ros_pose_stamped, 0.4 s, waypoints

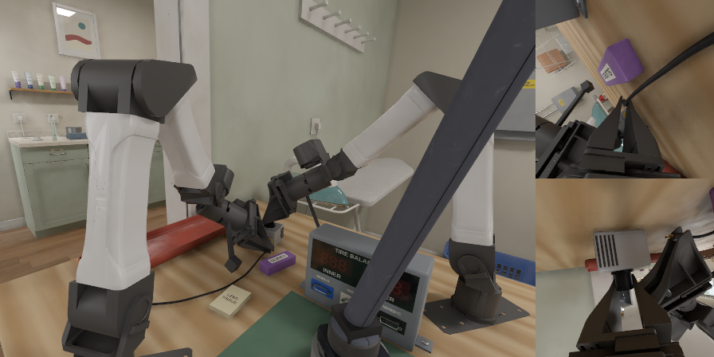R 395 8 63, 37 78 -50, -91 42 -2, 23. L 316 24 20, 14 -83 -54, 49 53 -69, 9. Camera -231 186 342, 93 -26 -25, -26 -97 4
right_pose: {position: {x: 0.3948, y: 0.0084, z: 0.0629}, orientation: {x: -0.472, y: 0.727, z: 0.263, w: 0.423}}
right_gripper: {position: 0.0231}
left_pose: {position: {x: 0.3162, y: 0.0241, z: 0.0196}, orientation: {x: 0.193, y: 0.855, z: -0.445, w: 0.182}}
left_gripper: {position: 0.0095}

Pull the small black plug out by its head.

right_gripper: {position: 0.0130}
left_pose: {position: {x: 0.3104, y: 0.0243, z: 0.0197}, orientation: {x: 0.189, y: 0.855, z: -0.452, w: 0.170}}
left_gripper: {position: 0.0046}
